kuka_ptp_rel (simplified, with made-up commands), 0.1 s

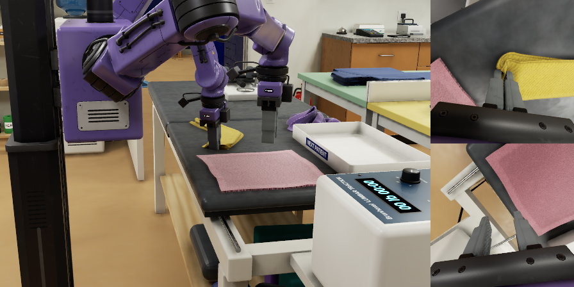R joints 141 55 45 126 -42 -89 108, 403 -214 141, 0 0 -100, 42 91 0, 39. L joints 153 -15 19 132 -10 -19 9, 363 154 15, 8 12 -99, 56 82 14, 6. Torso joints 597. Base. Camera 38 -1263 439, 22 94 -28, 98 -22 1

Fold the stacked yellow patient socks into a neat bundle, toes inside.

L: PTP_REL {A1 1.14, A2 1.57, A3 -0.49, A4 0.55, A5 0.54, A6 -0.98, A7 0.18}
L: GRIP(7.1)
